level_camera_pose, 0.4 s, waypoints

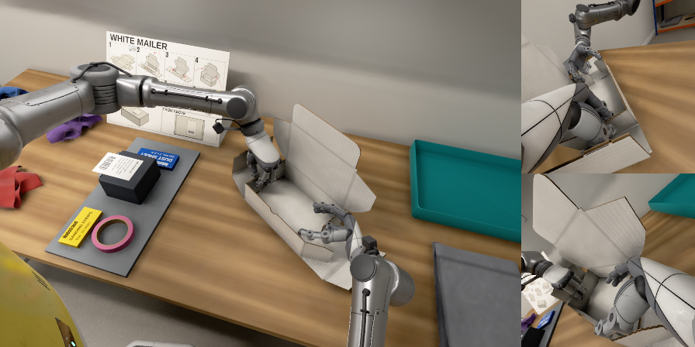R 145 665 429, -85 28 44, 50 22 84, 78, tips 11 5 134, 25 97 135, 6 101 135, -11 43 72. L 16 703 581, -9 100 -3, -70 -4 71, 0, tips 17 -42 133, 26 -55 135, 6 -56 135, -11 -47 60. Base. Camera 754, 2 76 65, 100 -3 0
R536666357415528544550522584078t500500500i500500500m500500500r500500500 L504676395491600497430496571000t500500500i500500500m500500500r500500500 B500500500

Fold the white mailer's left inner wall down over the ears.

R535668356414525545550526582089t499494500i500506500m494504501 L504677395491600497430496571000t500465482i495517492m499519488
